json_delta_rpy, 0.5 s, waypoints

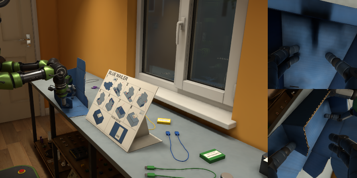R 422 -118 67, 51 58 -64, 42 48 77, 67, tips 0 -43 146, 12 41 147, -12 41 147. L 461 32 21, -1 -9 -100, 100 -3 -1, 53, tips 0 36 146, 12 -34 147, -12 -34 146. Base. Camera -60 -1471 533, 56 78 -28, 82 -57 2

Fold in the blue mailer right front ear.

{"right": {"position": {"x": -11.7, "y": 69.5, "z": -0.3}, "rotation": {"roll": -0.1, "pitch": 0.0, "yaw": 32.8}, "grip": 0.52, "thumb": {"thumb_x": 0.0, "thumb_y": 1.9, "thumb_z": -1.0}, "index": {"index_x": 0.0, "index_y": 0.1, "index_z": 0.1}, "middle": {"middle_x": 0.0, "middle_y": 0.2, "middle_z": 0.0}}, "left": {"position": {"x": -1.0, "y": 0.6, "z": -10.3}, "rotation": {"roll": -0.6, "pitch": -0.4, "yaw": 0.3}, "grip": 0.44, "thumb": {"thumb_x": 0.0, "thumb_y": 1.0, "thumb_z": -1.0}, "index": {"index_x": 0.0, "index_y": -2.5, "index_z": 2.3}, "middle": {"middle_x": 0.0, "middle_y": 0.0, "middle_z": -0.1}}, "base": {"forward": 0.1, "left": 0.1, "turn_left": 0.0}}
